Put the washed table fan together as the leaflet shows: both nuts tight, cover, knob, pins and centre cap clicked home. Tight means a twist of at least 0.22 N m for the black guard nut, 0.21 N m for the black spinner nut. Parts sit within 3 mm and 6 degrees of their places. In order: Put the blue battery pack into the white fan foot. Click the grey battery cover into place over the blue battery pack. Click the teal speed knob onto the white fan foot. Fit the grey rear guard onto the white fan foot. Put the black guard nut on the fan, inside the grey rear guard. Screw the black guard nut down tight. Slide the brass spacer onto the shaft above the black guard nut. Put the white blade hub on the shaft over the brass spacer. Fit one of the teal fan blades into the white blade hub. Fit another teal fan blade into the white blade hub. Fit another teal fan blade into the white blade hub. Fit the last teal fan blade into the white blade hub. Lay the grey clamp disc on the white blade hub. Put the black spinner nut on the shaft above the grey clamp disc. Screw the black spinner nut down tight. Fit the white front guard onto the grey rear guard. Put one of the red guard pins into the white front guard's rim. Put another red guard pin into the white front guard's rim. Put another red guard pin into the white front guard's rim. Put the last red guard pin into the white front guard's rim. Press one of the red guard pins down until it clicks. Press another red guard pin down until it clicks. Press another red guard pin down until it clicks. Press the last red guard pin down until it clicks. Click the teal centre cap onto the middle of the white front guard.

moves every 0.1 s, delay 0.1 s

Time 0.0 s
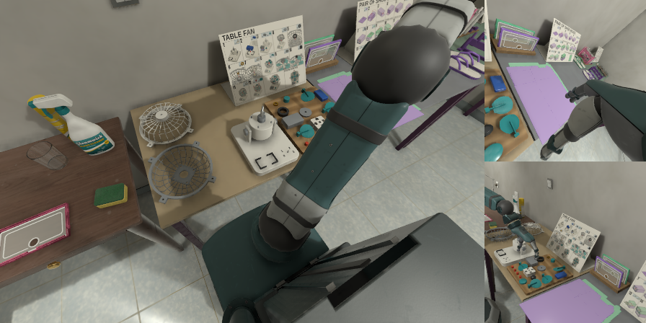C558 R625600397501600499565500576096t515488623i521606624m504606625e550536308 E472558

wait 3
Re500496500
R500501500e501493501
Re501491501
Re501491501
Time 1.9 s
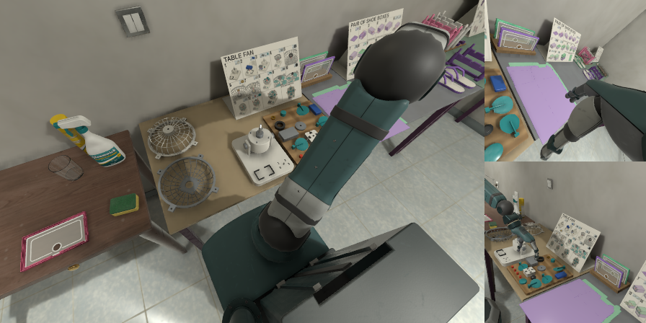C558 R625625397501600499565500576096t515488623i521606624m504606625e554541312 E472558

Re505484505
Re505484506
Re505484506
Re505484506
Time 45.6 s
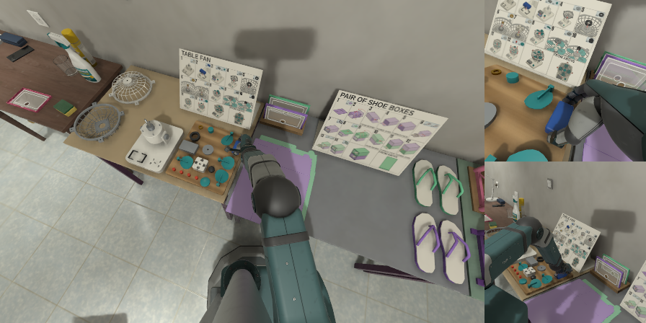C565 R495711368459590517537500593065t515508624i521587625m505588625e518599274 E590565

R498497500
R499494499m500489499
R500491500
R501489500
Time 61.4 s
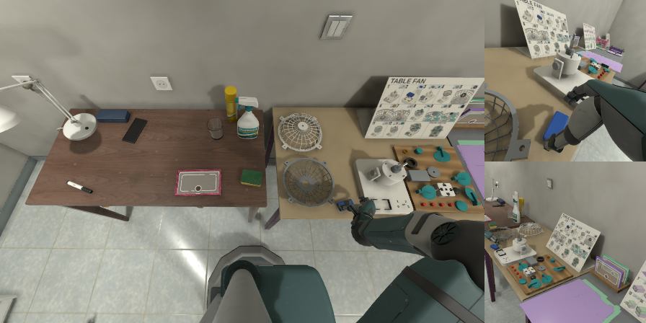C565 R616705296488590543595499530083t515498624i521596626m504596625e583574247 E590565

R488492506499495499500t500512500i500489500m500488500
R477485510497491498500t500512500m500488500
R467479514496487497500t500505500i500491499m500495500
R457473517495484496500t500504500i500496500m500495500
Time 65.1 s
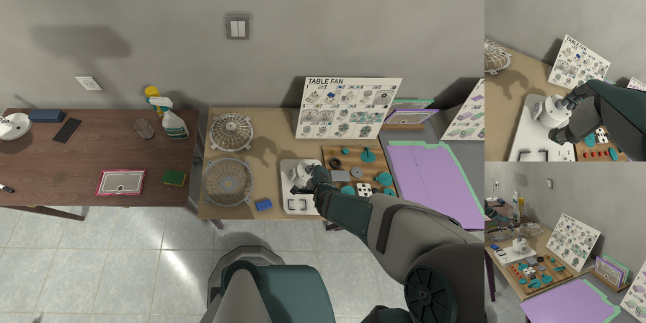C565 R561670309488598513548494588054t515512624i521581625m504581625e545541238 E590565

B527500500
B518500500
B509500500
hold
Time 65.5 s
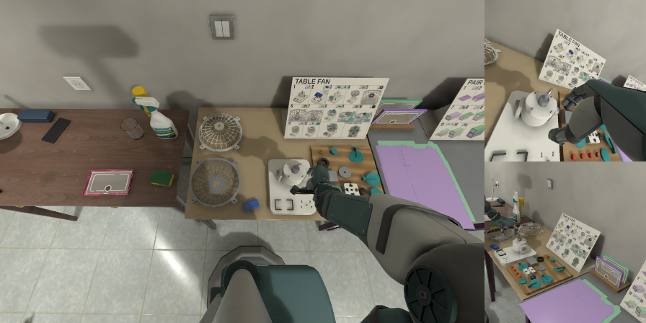C565 R561670309488598513548494588054t515512624i521581625m504581625e545541238 E590565

hold
hold
hold
hold
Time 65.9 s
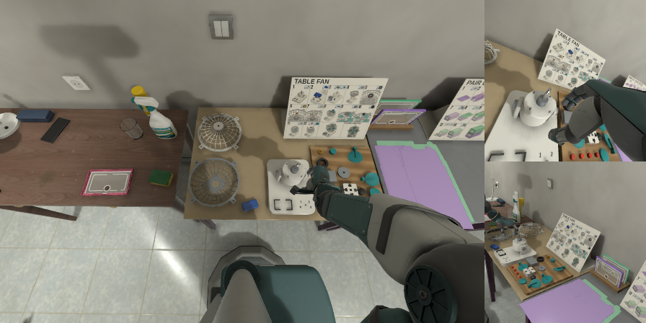C565 R561670309488598513548494588054t515512624i521581625m504581625e545541238 E590565

hold
R494503500500498499500
R487507500499495498500
R474513499498490497500
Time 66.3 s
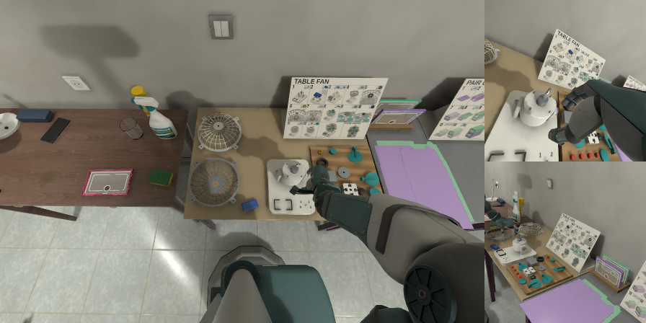C565 R560670309489599513547494588054t515512624i521581625m504581625e545541239 E590565

R462518498497485496500
R452524496497481494500
R445528493497478493500
R442529490498477493500
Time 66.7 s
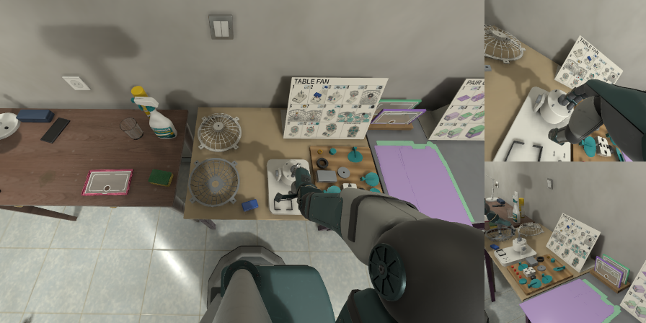C565 R546678308493600507527495596054t515512624i521581625m504581625e540545245 E590565

R442530487498477493500
R443530483498476493500
R446530482498477493500
R455530483499481494500
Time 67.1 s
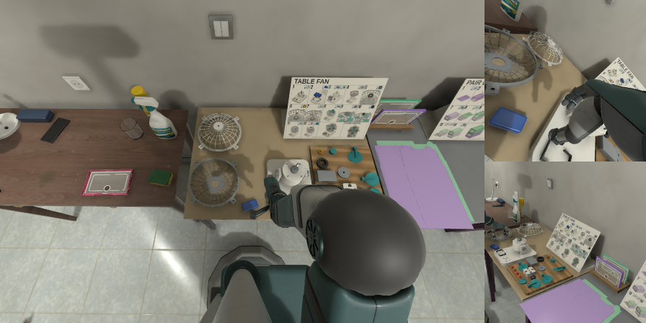C565 R523690302503600503493498600054t515512624i521581625m504581625e528552253 E590565

R467529486499486496500
R481524492500492498500
R491517497
R496509499
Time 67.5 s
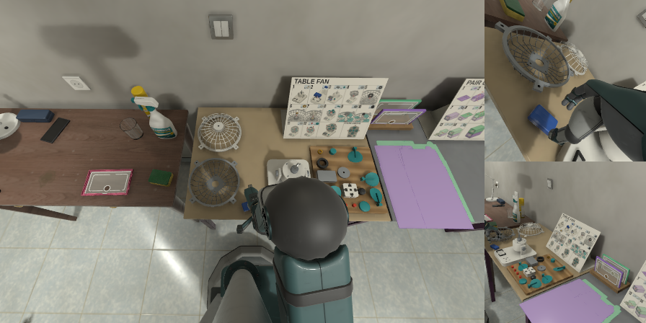C565 R510702297509600503471500596054t515512624i521581625m504581625e519562260 E590565

hold
hold
hold
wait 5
R500504499
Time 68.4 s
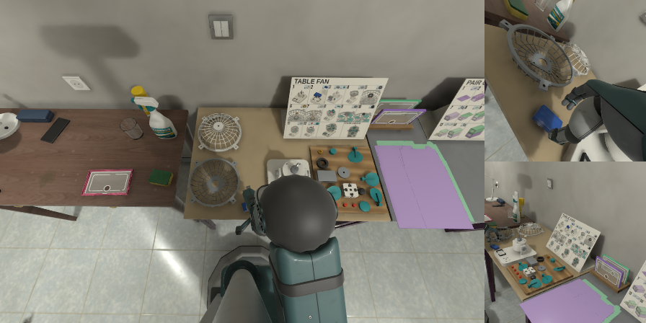C565 R509705297509600503471500596054t515512624i521581625m504581625e518564261 E590565

R500509499499499500500
R499517500
R499521500
R500518499
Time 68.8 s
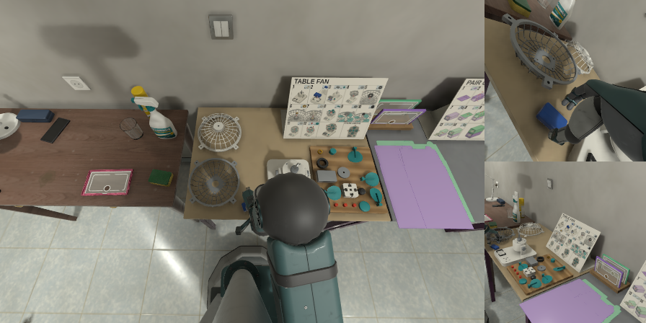C565 R509710297509600502470501596054t515512624i521581625m504581625e518568263 E590565

R500512500
R500506500
R500502500
hold
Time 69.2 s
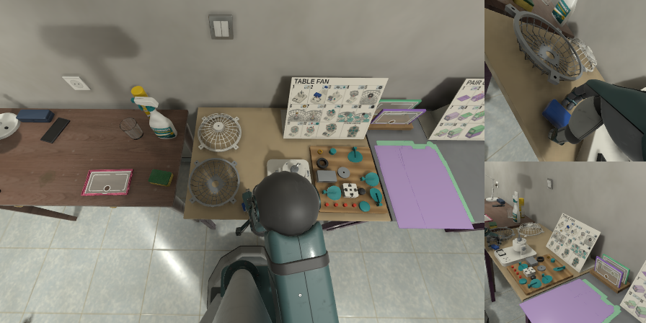C565 R509714297509600502470501596054t515512624i521581625m504581625e517573266 E590565

hold
hold
hold
R501500500500500500500
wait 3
Rt500505500i500495500m500495500
hold
Ri500495500m500495500
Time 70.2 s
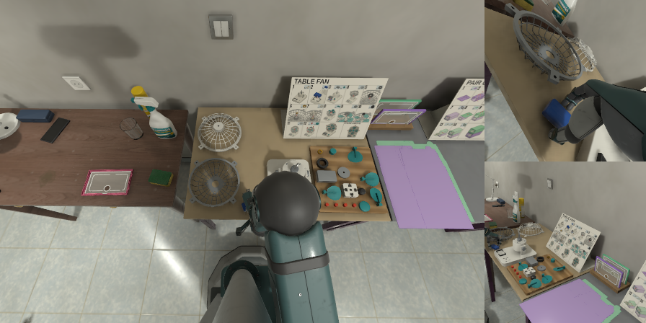C565 R509714297509600502471501596049t515514624i521579625m504579625e517573266 E590565

Rt500504500i500495500m500495500
Rt500504500i500495500m500495500
Rt500504500i500495500m500495500
Rt500504500i500495500m500495500
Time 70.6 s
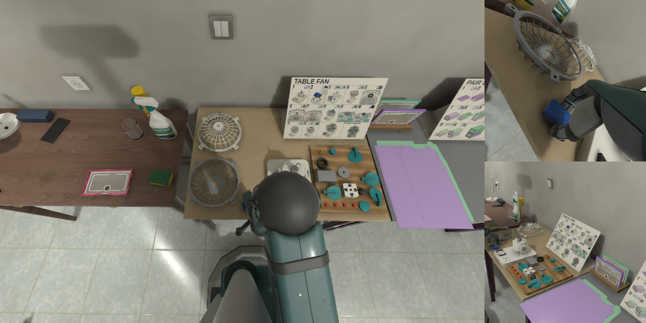C565 R509714297509600502471501596038t515519624i521573625m504573625e517573266 E590565

Rt500504500i500495500m500495500
Rt500505499i500497499m500499499
Rt501515497i500492498m500497499
Rt502525494i500486496m500494498
Rt502526492i499484495m500492497
R500499500t502526492i499482495m500490497
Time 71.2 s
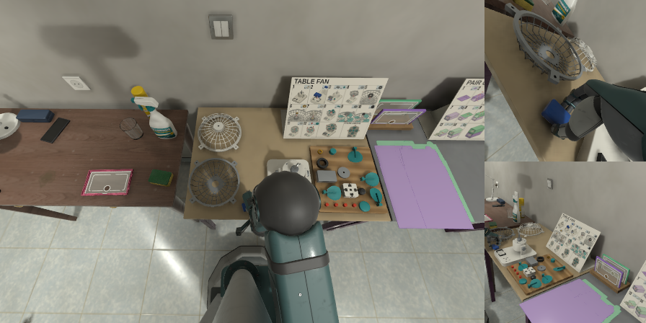C565 R509715297509600502471501596033t515522624i521570625m504570625e517573266 E590565

R500498500
R500496500
R500495499
R503495500
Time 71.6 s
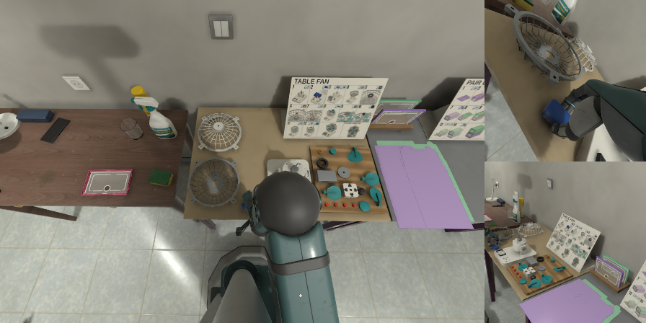C565 R509714297509600502471501596032t515523624i521570625m504570625e517573266 E590565

R508495501500502500500
R517494502500504500500
R528492502500507500500
R539489502500510500500
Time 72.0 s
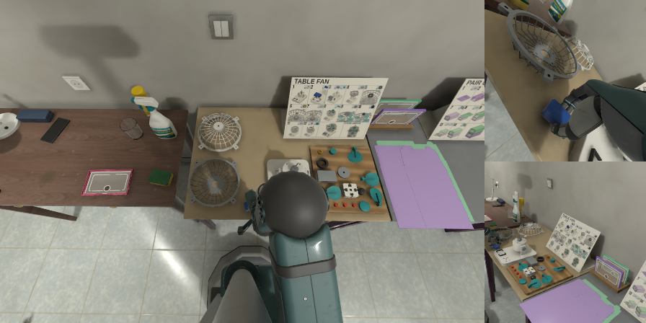C565 R513712297509600502473501596032t515523624i521570625m504570625e520571265 E590565

R548486501500513500500
R550487499500513500500
R547488497500512499500t496525492i499481494
R540492497500509499500
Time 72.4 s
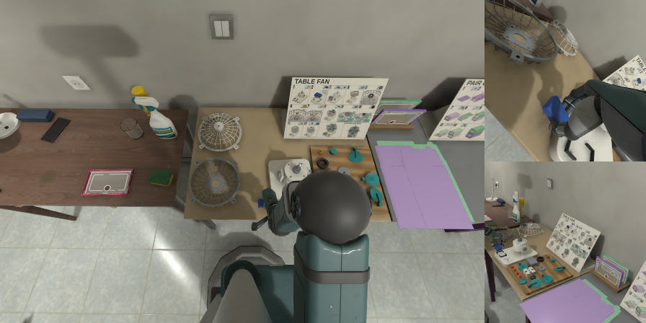C565 R530706297509600501490500600032t522523624i521570625m504569625e532565263 E590565

R528497497500506499500
R516498498500503499500
Rt501522494i499478494
hold
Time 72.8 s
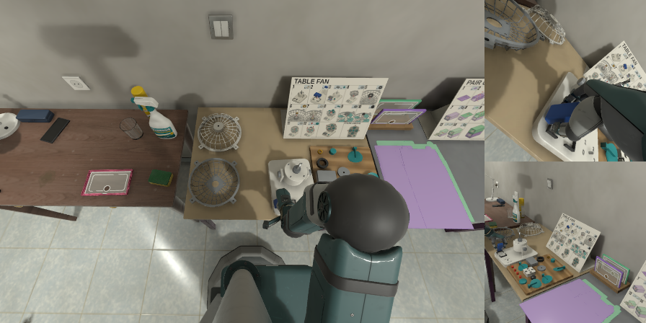C565 R541704296509600500500500600026t515525623i521572625m504561623e539563261 E590565

R503500500500500500500
hold
hold
B503500500
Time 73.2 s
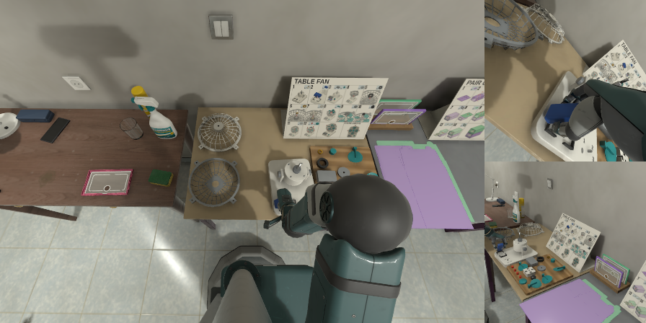C565 R542704296509600500501500600026t516525624i522572626m504562623e540563261 E590565

B508500500
B512500500
B509500500
hold
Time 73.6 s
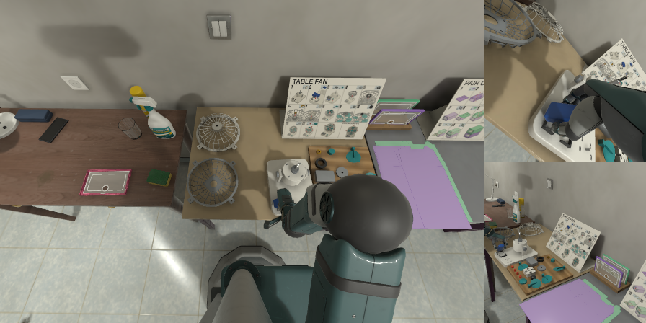C565 R542703296509600500501500600027t517525624i522572626m504562623e540563261 E590565

hold
hold
hold
hold
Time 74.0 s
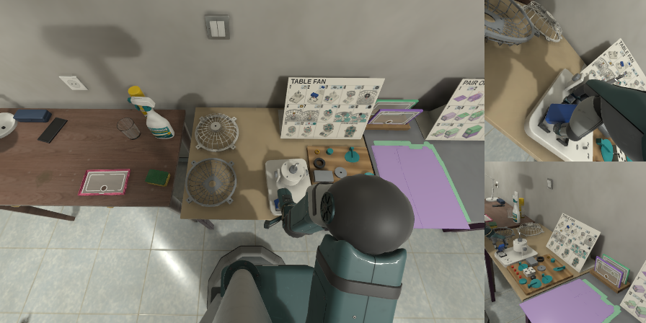C565 R542703297509600500501500600027t512525624i521571625m504562623e540563261 E590565

Rt505523493i499479494m500498499
hold
hold
R500500500500500500500
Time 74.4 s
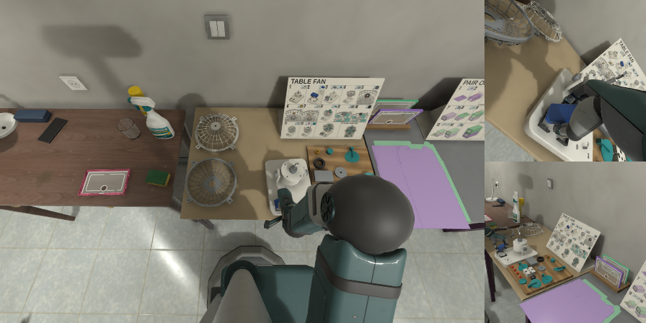C565 R542703297509600500501500600026t513525624i522571625m504562623e540563261 E590565

hold
Rt506523493
hold
hold
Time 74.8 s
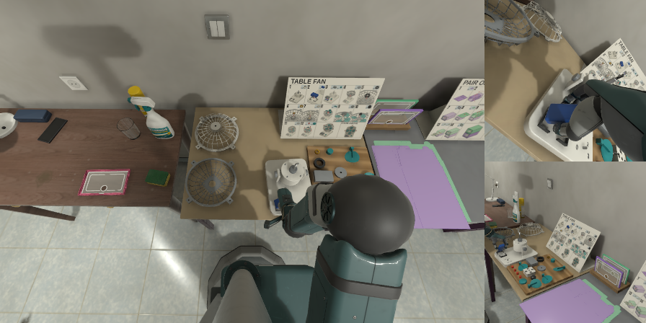C565 R542703296509600500501500600026t513525624i522571626m504562622e540562261 E590565

R503502499500501500500
R506504497499502500500
R506507497
R504510498
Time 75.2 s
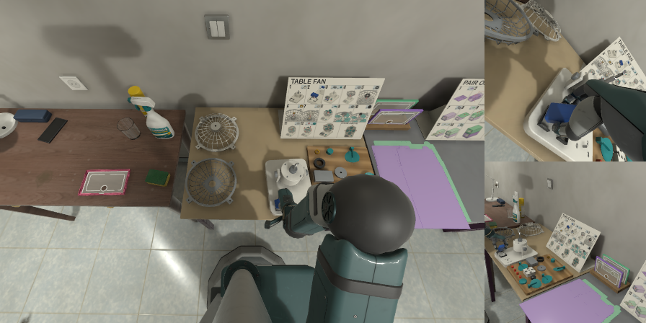C565 R543703296509600500502500600027t515525624i522571626m504561622e540563261 E590565

R503511498
R502511498
R502508500t504525493i498478494m501498500
Rt500512496i500493498m500497500
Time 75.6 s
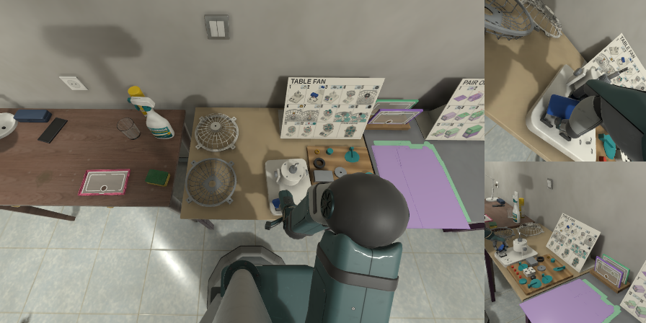C565 R543707295509600499502500600004t517539620i521556622m504560622e541566263 E590565

Ri500494499
Rt501513496m500497500
Rt501510497i500494499
Rt501504499i500498499m500501500
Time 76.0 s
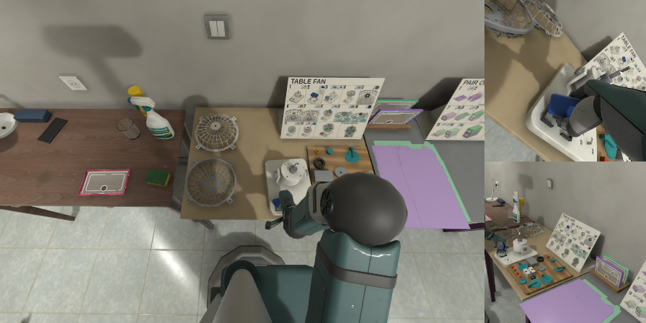C565 R544707296509600499502501600003t515539621i521556622m504557622e541566263 E590565

Rt501500499i500500499m500503500
Rt501498499i500503499m500505500
Rt501496499i500505500m500506500
Rt500483502i500518502m500516502
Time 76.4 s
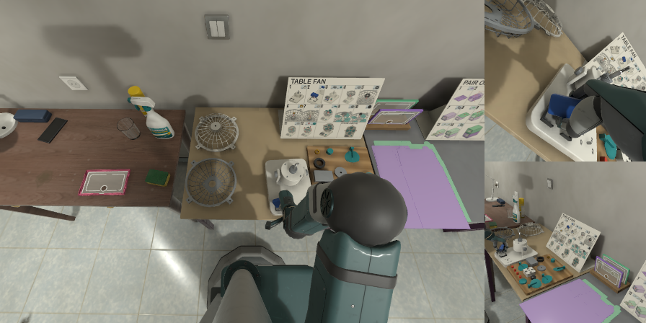C565 R544707295509600499502501600007t515536621i521557622m504560622e541566263 E590565

Rt500477503i499521503m500515503
Rt500484503i500517503m500512503
Rt500492501i500518503m500506501
Ri500519502
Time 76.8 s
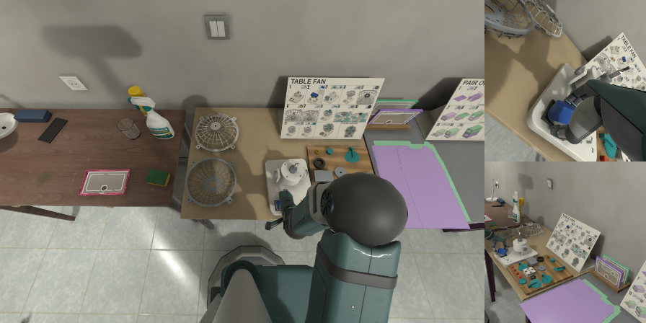C565 R544707295509600499502501600040t515517624i521567623m504575625e541566263 E590565

Ri501521502
Ri501523502
Ri501525502
Ri501527501
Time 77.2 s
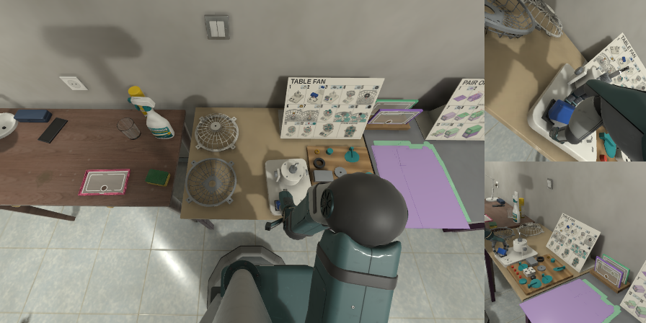C565 R544707295509600499502501600043t515515624i520568623m504578625e541566263 E590565

R501501505i502529501
R501496505i502530500
R501490505i502531500
R501488503i501513499
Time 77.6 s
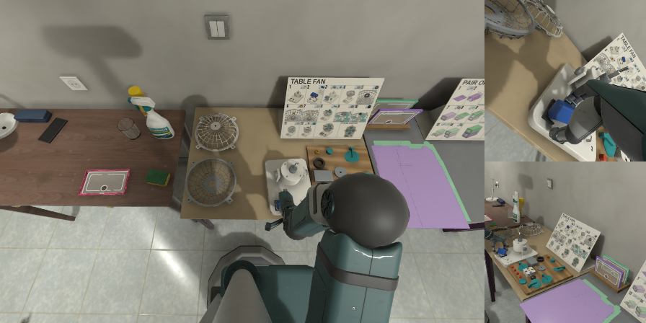C565 R543706295509600499502500600050t515515624i521581626m504578625e541565263 E590565

R501486500i499487501
R501490499i499481501
hold
Ri500493499
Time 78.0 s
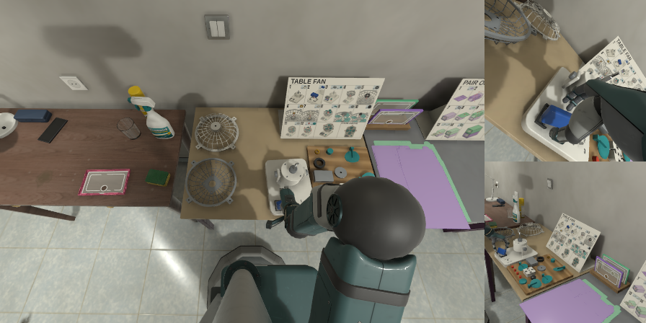C565 R544701296509600499502500600052t515515624i521585626m504579625e541561259 E590565

Ri500497500
Ri500499500
Rt500504500i500495500m500495500
R500500501500499499500i500495500
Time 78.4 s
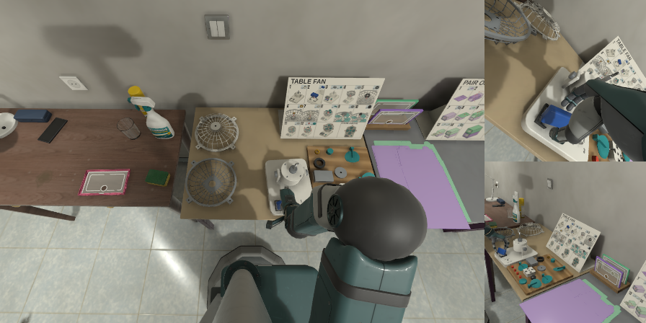C565 R544701295509600499502501600048t515515624i521578625m504579625e541560259 E590565

R501500502501496497500t500504500i500495500m500501500
R501500501501495496500t500504500i500496500m500502500
R501500501500494496500
R501500502500494495500t500501500i500499500m500498500
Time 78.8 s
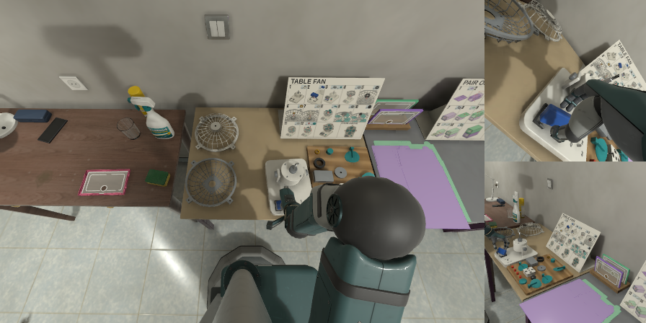C565 R544701296513599501498500600041t515519624i521573625m504578625e541561259 E590565

R501500502501494495500t500504500i500497500m500496500
R500500502501494495500t500506499i500496499m500495499
R500500502501494495500t500507499i500495499m500496499
R501500502500494495500t500507499i500495499m500496499
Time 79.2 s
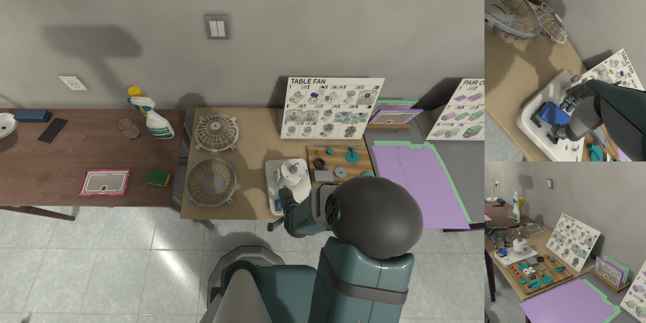C565 R545701297520598503489499599034t515523624i521570625m504574625e540561260 E590565

R501501502500495496500t501506499i500496499m500497500
R500501505500497497500t500495501i500504501m500499501
R500502507500498499500i500506501
R500503508
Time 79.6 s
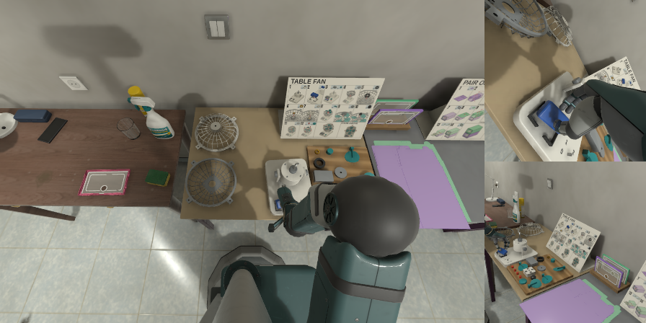C565 R545701299525597505481500598024t516529623i521566624m504571625e540562260 E590565

R500503508
R500502507
R499502506i500499500
R499502505
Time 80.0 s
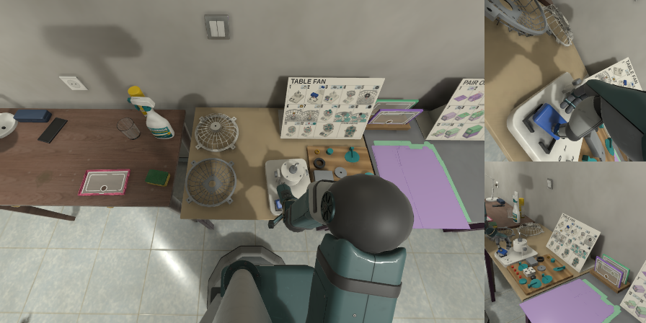C565 R545703302525597505481500598034t515523624i521572625m504571625e540563261 E590565

R500502505
R500502504
Rt500505500
Rt500506500
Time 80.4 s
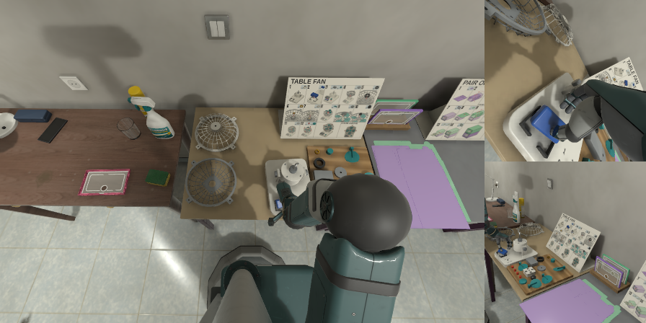C565 R545703303525597504481501598038t515518624i521571625m504571625e540563262 E590565

Rt500508500
hold
Rt500509499
Rt500510499
hold
Rt500511498
hold
R499503502t500512498
R500503500
R500503499t500512498
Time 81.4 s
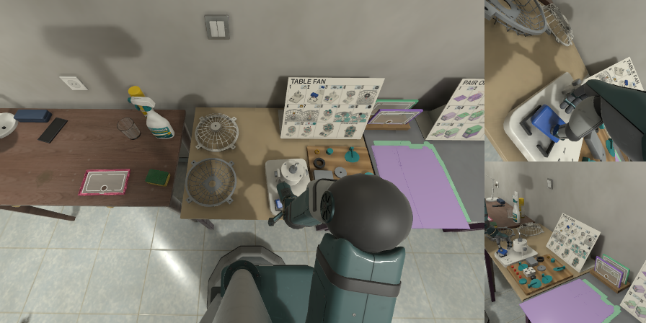C565 R545703303525597504481501598036t515520625i521571625m504571625e540563262 E590565

R500503498
R500504497t500510498
R500505496
R500506496t500507499
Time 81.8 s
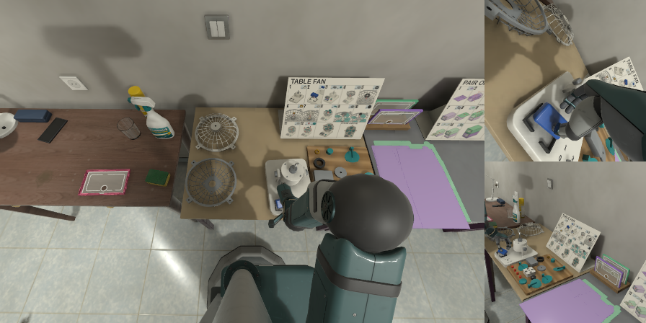C565 R546703302525597504481501598031t515525624i521571625m504571625e540563261 E590565

R500506496501500500500t501505500
R499506498t502503500
R499506499t502501500
Rt503500501
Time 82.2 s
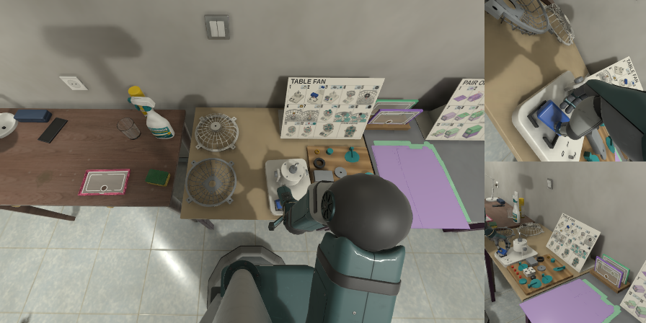C565 R546704300525597504481501598028t513528623i521571625m504571625e541564262 E590565

R500505500t503499501
Rt504498501
Rt504498501
Rt504498501
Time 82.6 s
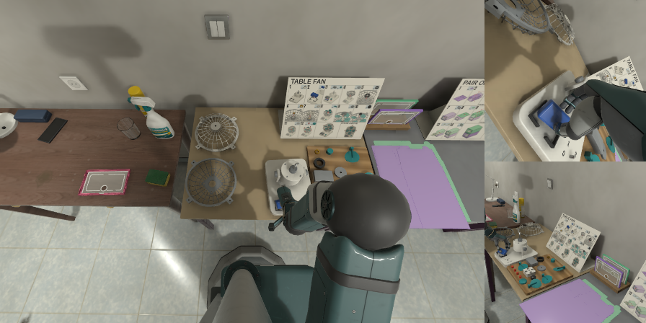C565 R546704300526597505481500598030t513526624i521571625m504571625e541564262 E590565

Rt505498501
Rt505498501
Rt505498501
R499503500t505498500
Rt504496500i500503500m500503500
R499499500t504488500i500510500m500510500
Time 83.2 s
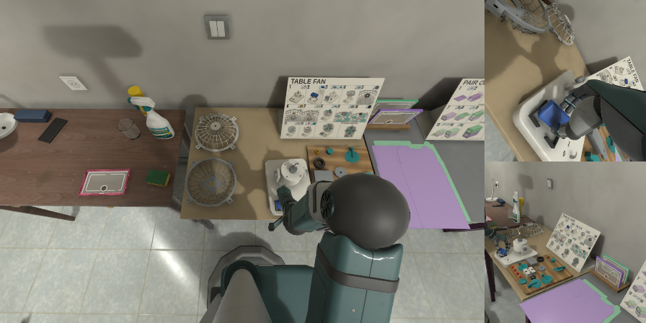C565 R546705299526597505481500598034t515522625i521571625m504571625e541565262 E590565

R500495500501502501500t503488500i500510500
R501494499500504503500t501491500
R502496498500505504500t497498500
R502497498500506504500t497502500
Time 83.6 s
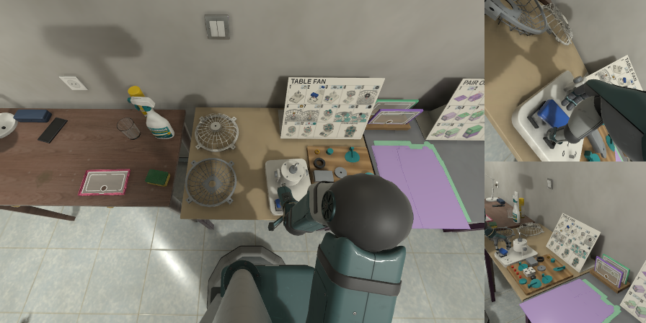C565 R546703299524597504484500599055t519510625i521580625m504581625e541563261 E590565

R503498498499506504500
R503498498499505504500
R502498498500505503500
R501498498500503502500
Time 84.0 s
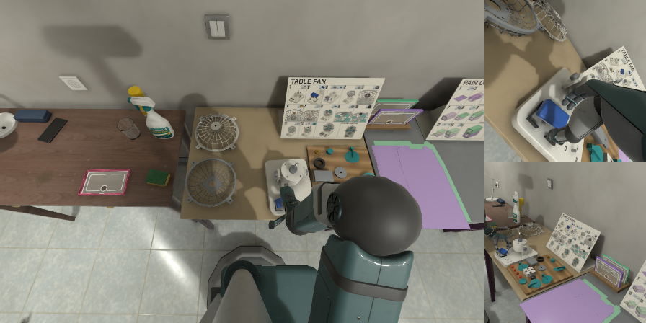C565 R547702298518598502492500600054t516512625i521581625m504581625e542562260 E590565

hold
R500500500
hold
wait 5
R499503502500502501500
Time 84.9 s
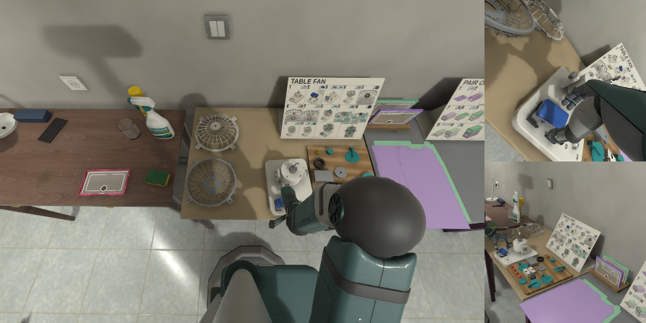C565 R547702298517599501495500600054t516512625i521581625m504581625e542562260 E590565

R498507504500503503500
R499509502
R500508498
R500505494500500500500
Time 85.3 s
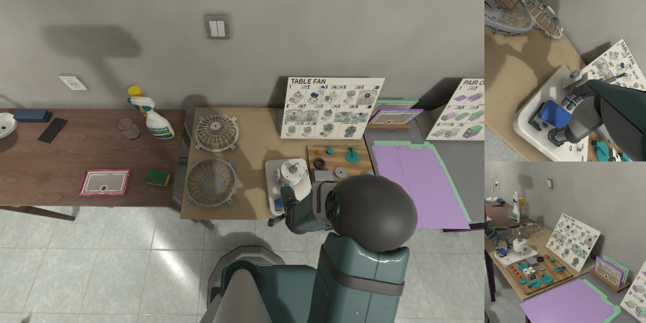C565 R546705299514599501497500600054t516512625i521581625m504581625e542564261 E590565

R500503493
R500502493
R501502493
R501502493
